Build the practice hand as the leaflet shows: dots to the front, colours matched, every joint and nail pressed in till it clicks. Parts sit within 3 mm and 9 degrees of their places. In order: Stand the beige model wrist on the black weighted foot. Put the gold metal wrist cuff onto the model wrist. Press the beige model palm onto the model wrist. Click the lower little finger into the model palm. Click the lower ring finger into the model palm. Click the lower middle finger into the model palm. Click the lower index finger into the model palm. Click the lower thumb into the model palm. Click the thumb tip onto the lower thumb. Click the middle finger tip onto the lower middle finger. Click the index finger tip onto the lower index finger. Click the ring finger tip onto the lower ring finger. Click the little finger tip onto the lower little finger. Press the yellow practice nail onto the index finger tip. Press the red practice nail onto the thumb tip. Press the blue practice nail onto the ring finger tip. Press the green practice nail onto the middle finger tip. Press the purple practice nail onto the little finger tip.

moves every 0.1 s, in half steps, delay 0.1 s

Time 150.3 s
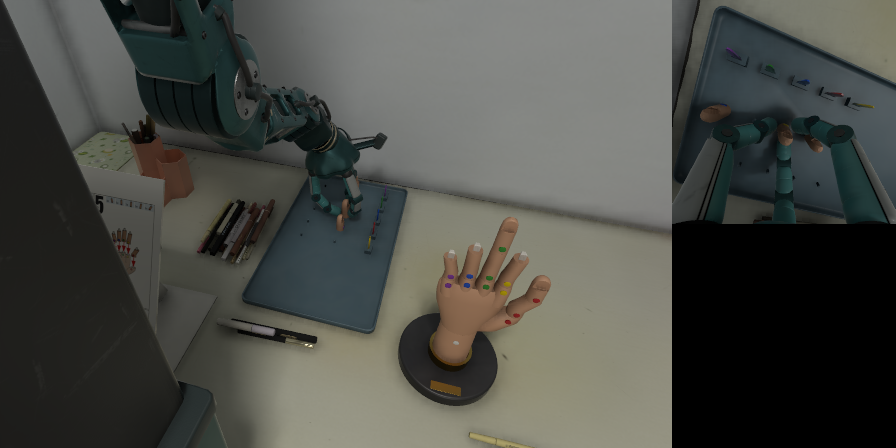C542 R511633410527596493459505409019t500482653i516509653m485509653e473543344

Rt500506500i496497500m501499500
Rt500503500i499500500
Rt500508495i489494493m513493492
Rt500515491i480489487m522487486
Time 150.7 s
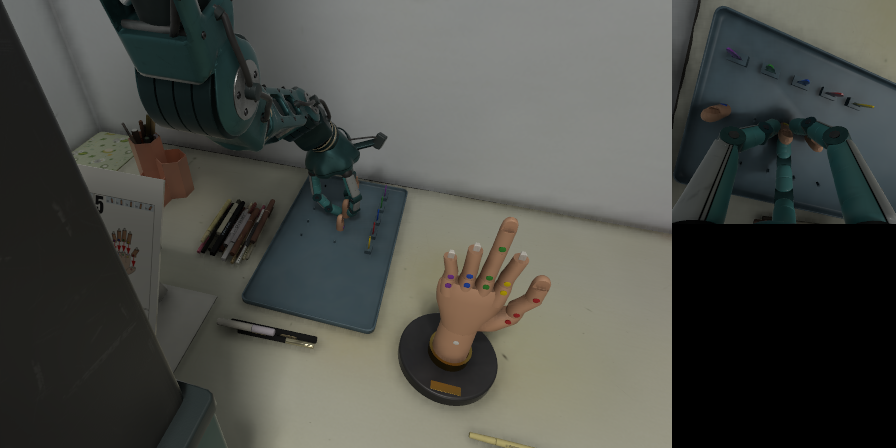C542 R511633410527596493459505409014t500486653i514508653m486508654e473543344

Rt500516490i479488486m523487485
Ri481489488
Rt500515492
hold
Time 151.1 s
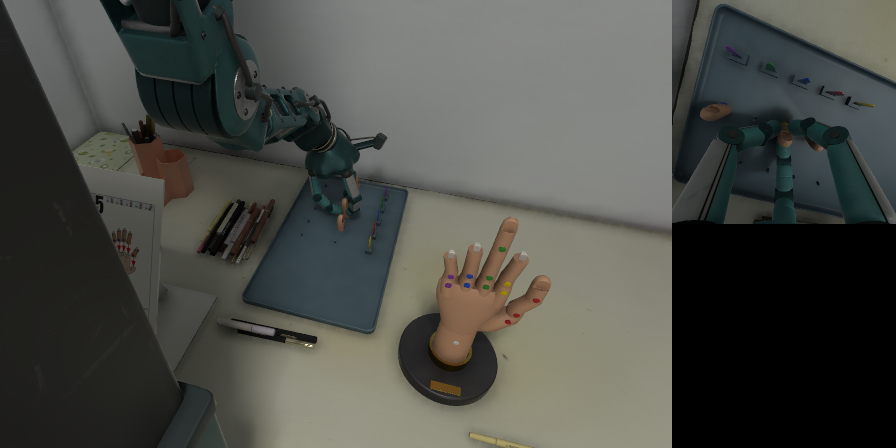C542 R511633410526596493459505409011t500487652i512507651m488507652e473543344

hold
R502488501
R503472499
R506450494501504498500
R509434484502508501500
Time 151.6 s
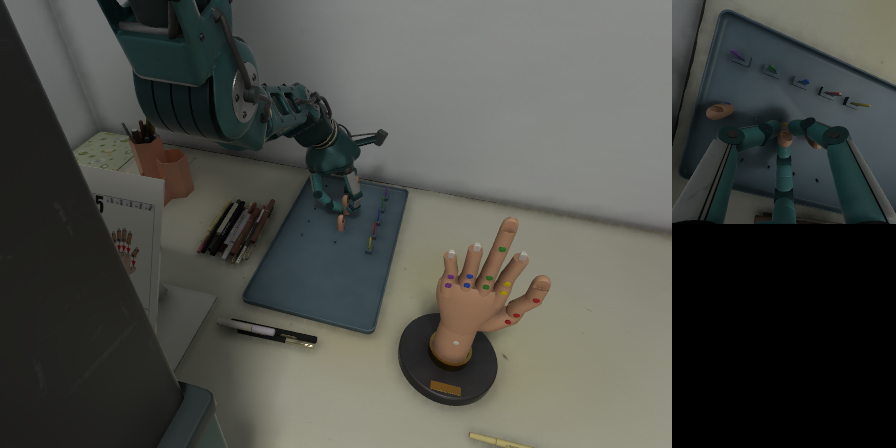C542 R511630410527596493459505409011t500487652i512507651m488507652e473543342

R516422472503516502500t500516491i480489487m522487485
R525422459503522502500t500518490i477487485m525486483
R537420443504532505500t500520488i475486482m527484480
R548416431506540506500t500521487i474485481m529484479
